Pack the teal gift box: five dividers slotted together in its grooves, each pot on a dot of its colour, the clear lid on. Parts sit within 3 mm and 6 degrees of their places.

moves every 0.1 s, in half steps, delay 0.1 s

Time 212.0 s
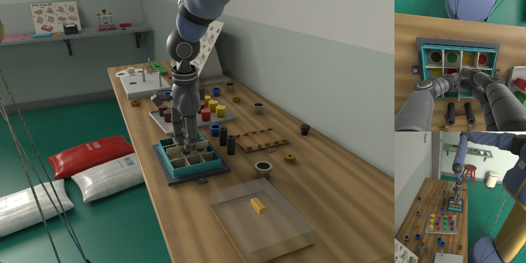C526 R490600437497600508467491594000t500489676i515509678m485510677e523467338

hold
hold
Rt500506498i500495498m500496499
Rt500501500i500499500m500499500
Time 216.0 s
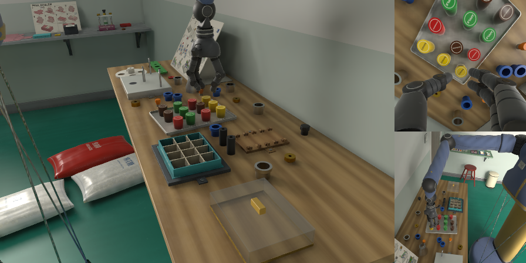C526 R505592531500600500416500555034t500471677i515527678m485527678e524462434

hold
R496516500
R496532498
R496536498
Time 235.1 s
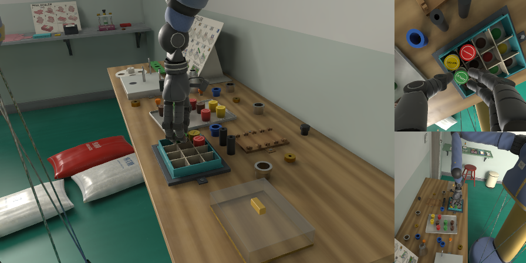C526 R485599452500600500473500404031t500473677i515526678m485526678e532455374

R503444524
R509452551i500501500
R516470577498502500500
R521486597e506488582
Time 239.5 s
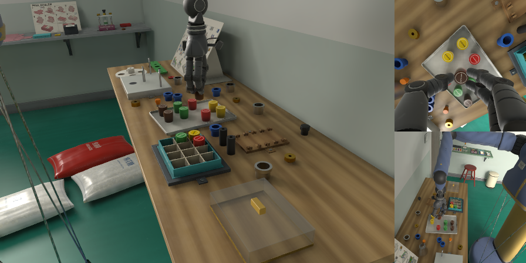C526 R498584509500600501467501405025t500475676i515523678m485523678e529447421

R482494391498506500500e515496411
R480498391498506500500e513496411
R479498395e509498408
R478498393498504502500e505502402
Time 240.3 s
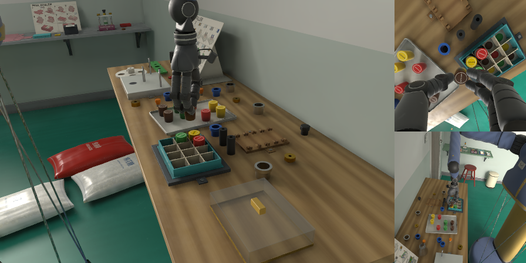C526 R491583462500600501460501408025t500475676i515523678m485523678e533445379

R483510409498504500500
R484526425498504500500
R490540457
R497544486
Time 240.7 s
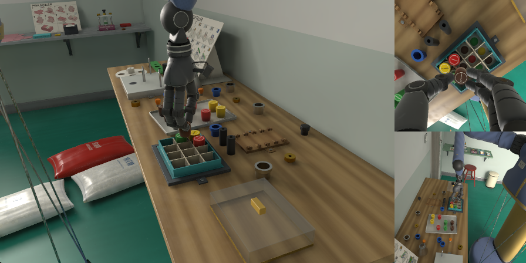C526 R488587443501600501457501410025t500475676i515523678m485523678e530448360

R498538502498500502500
R498526504
R498512500
hold
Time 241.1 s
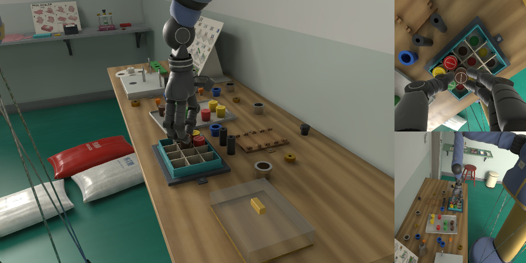C526 R488595443499600500457500410025t500475676i515523678m485523678e530453360

hold
hold
R498502502
R498506502500500498500
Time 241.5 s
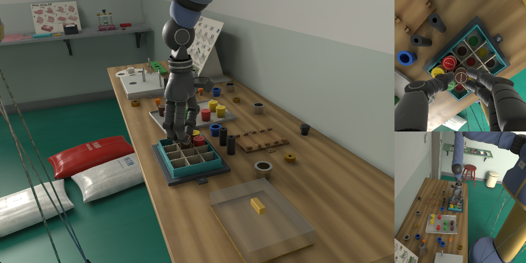C526 R488595442500600500457500410025t500475676i515523678m485523678e530454360

R496510500
R496510500t500504499i500497499m500497499e500504500
Rt500501500i500499500m500499500
R498498502t500499500i500501500m500501500
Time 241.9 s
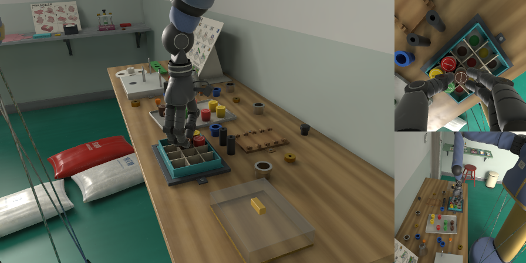C526 R488598442500600500457500410025t500475676i515523678m485523678e530455361

Rt500498500i500502500m500502500
Ri500502500
hold
Rm500501500
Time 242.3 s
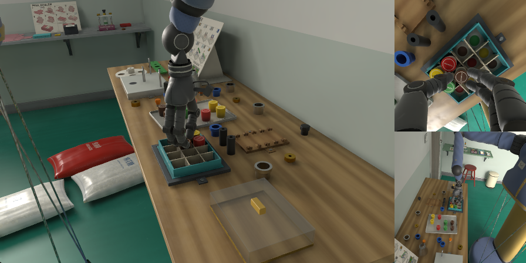C526 R488598442500600500457500410029t500473677i515525678m485525678e530455361

Ri500501500m500501500
Rm500501500
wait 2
R498474500
R498452504t500498500i500502500m500502500
R499448526500498500500
R499458552500494500500
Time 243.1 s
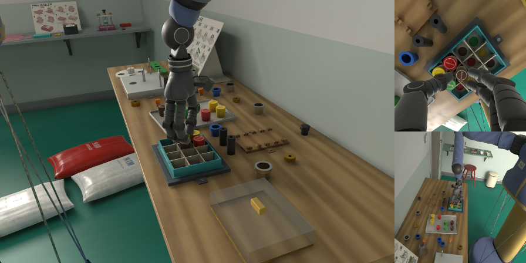C526 R488593443500600501457501410031t500473677i515526678m485526678e530452360

R500474578500492500500e512480575
R503488594498490500500e513492595
R503494598498490500500e509502595
R501498596500492500500e505502588
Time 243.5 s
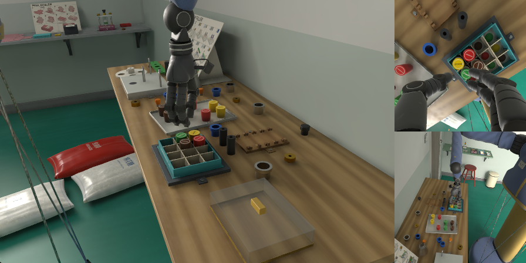C526 R489588458500600500462500407034t500471677i515528678m485527678e533448376

R501496596502492500500
R501496596502490500500
R503496596500490498500
R503496600500490498500
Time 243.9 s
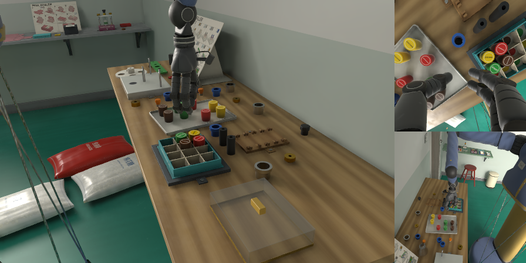C526 R490588479500600500469500405034t500471677i515528678m485527678e533449396

R503498600502490498500e490500584
R501498596502492500500
R501496596502492500500
R501498596500490498500
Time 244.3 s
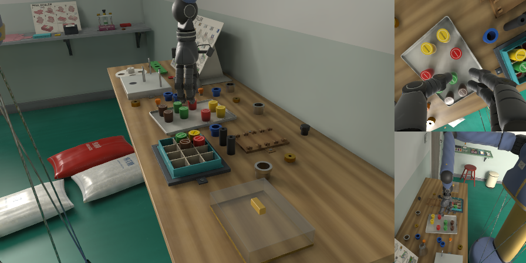C526 R491587501500600500475500403034t500471677i515528678m485527678e530449416

R503504594500490498500
R501512590502492498500
R501520562502492500500e481518555
R500524534502492500500e488516531
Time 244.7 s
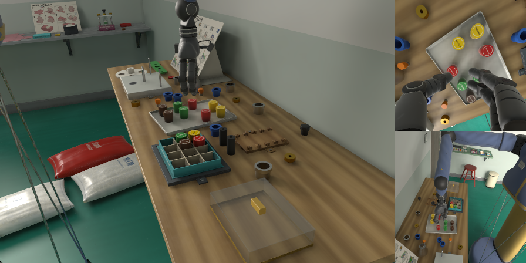C526 R491589521500600500482500402034t500471677i515528678m485527678e525451433

R499514512
hold
R498496500
R496498500500500498500
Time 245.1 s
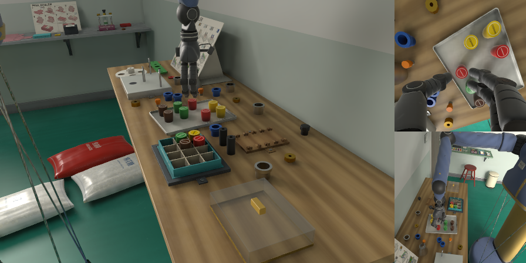C526 R492593526500600500486500401034t500471677i515528678m485527678e524453437

hold
R498500500
R498512500
R498524500
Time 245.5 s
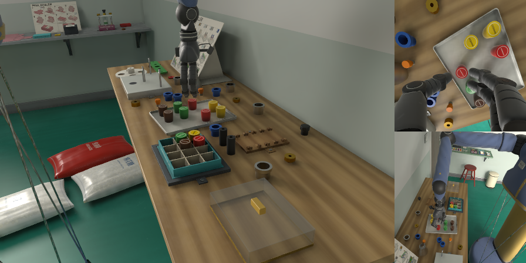C526 R491593526500600500486500401034t500471677i515528678m485527678e524453438

R498528500
R498526502
R496518502
R496508500
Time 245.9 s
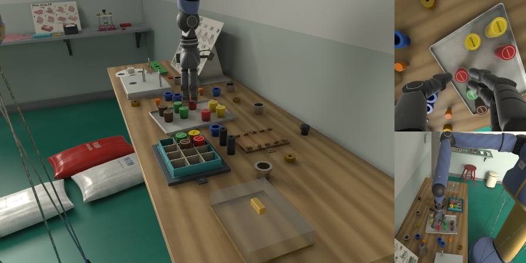C526 R492599526500600500486500401034t500471677i515528678m485527678e523457439

R496502500
hold
Rt500504500i500496500m500496500
Rt500505500i500495500m500495500
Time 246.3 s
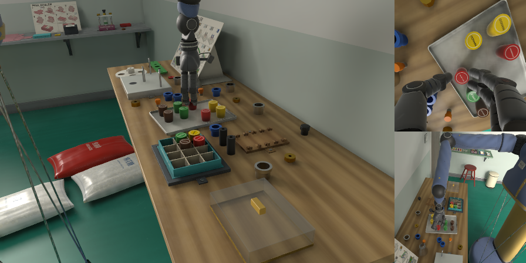C526 R491600526500600500486500401034t500471677i515528678m485527678e523458439

Rt500505500i500495500m500495500
Rt500505500i500495500m500495500
Rt500502500i500499500m500499500
Rt500504498i500497499m500497499
Rt500505497m500496498
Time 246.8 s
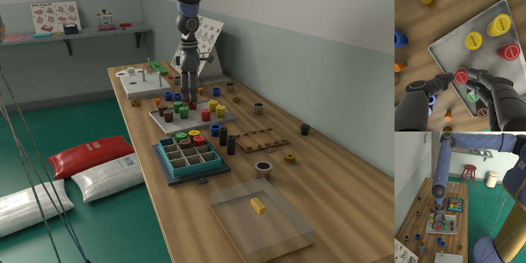C526 R491600526500600500486500401026t500475677i515524679m485524679e523458439

Rt500507498i500495498m500495498
hold
Rt500506499
hold
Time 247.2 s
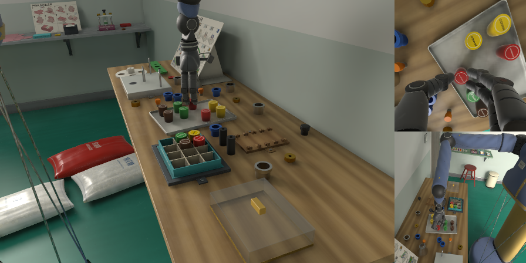C526 R491600526500600500486500401024t500476677i515523678m485523678e523458439

R498494500
R498482500
R498468500
R498454500
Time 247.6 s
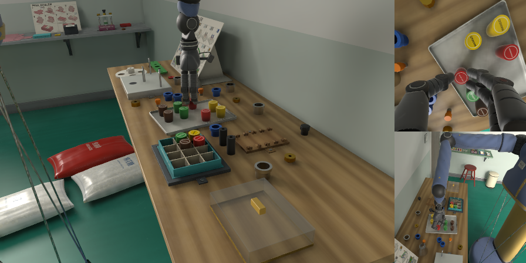C526 R492599526500600500486500401024t500476677i515523678m485523678e523457439

R496444498
R493438482
R486444459e514462463
R484460431e519470447
